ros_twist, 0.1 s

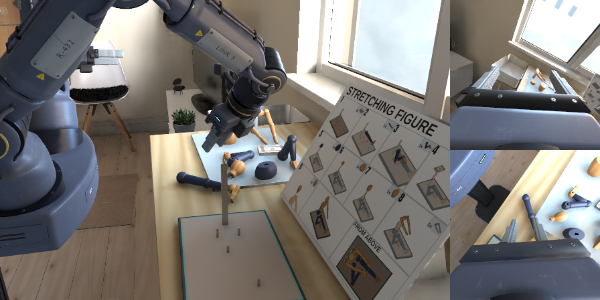R 452 -68 141, -37 49 -79, 80 60 0, 33. L 230 434 264, 98 19 -9, 21 -92 32, 110. Base. Camera 317 -891 462, 18 91 -38, 98 -20 -2

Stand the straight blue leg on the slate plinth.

right_twist: {linear: {x: -0.033, y: 0.124, z: -0.156}, angular: {x: -0.02, y: 0.01, z: 0.40}}
right_gripper: {position: 0.035}
left_twist: {linear: {x: 0.000, y: 0.000, z: 0.000}, angular: {x: 0.00, y: 0.00, z: 0.00}}
left_gripper: {position: 0.110}
cmd_vel: {linear: {x: 0.000, y: 0.000}, angular: {z: 0.00}}
